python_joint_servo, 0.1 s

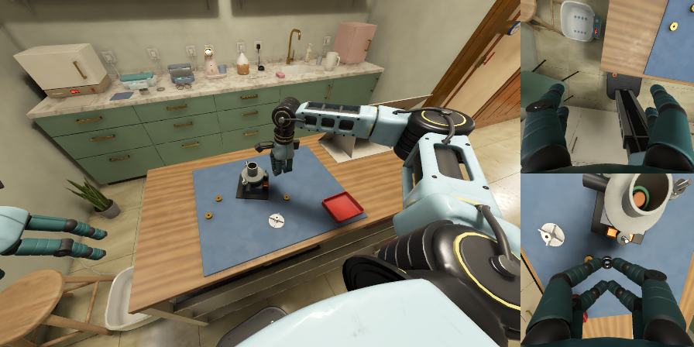R joints 97 64 -102 100 -88 84 -127, 482 -313 134, 1 0 -100, 96 -28 1, 11, tips 19 -13 130, 19 14 130, -19 6 130, -19 -6 130. L joints 130 63 -104 126 -62 97 -28, 353 213 296, 0 0 -100, 0 -100 0, 112, tips 19 66 131, 19 -66 131, -19 -66 131, -19 66 131. Torso joints 745. Base. Head -28 47. Camera 125 -38 585, 60 -33 -73, -47 -88 0
right.servo_j([1.697, 1.109, -1.777, 1.753, -1.544, 1.461, -2.216])
right.gripper.move(0.011)
right.move_thumb(0.019, -0.013, 0.130)
right.move_index(0.019, 0.014, 0.130)
right.move_middle(-0.019, 0.006, 0.130)
right.move_ring(-0.019, -0.006, 0.130)
left.servo_j([2.276, 1.097, -1.818, 2.195, -1.090, 1.700, -0.480])
left.gripper.move(0.112)
left.move_thumb(0.019, 0.066, 0.131)
left.move_index(0.019, -0.066, 0.131)
left.move_middle(-0.019, -0.066, 0.131)
left.move_ring(-0.019, 0.066, 0.131)
torso.move(0.745)
base.move(0.000, 0.000, 0.000)
head.move(-0.494, 0.812)

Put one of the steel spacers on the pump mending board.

right.servo_j([1.670, 1.262, -1.847, 1.906, -1.607, 1.386, -2.210])
right.gripper.move(0.000)
right.move_thumb(0.019, -0.009, 0.129)
right.move_index(0.019, 0.006, 0.128)
right.move_middle(-0.019, 0.000, 0.127)
right.move_ring(-0.019, 0.000, 0.128)
left.servo_j([2.277, 1.095, -1.817, 2.192, -1.089, 1.702, -0.481])
torso.move(0.744)
head.move(-0.491, 0.812)
